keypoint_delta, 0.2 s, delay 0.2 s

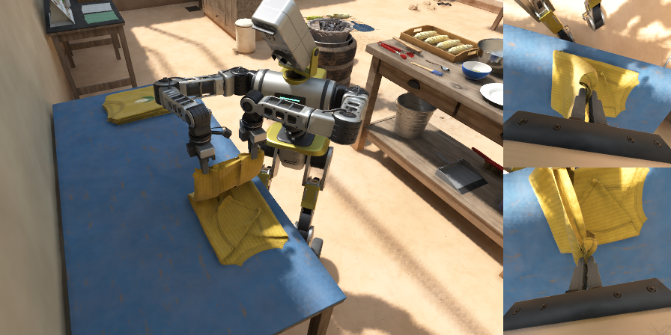R -158 758 875, 0 100 0, 45 0 -90, 4. L 2 758 955, 0 100 0, 44 0 -90, 8. Base. Camera 1795, 0 65 76, 100 0 0

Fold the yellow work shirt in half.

R512522476503501496499501504 L513522475498500505502500497
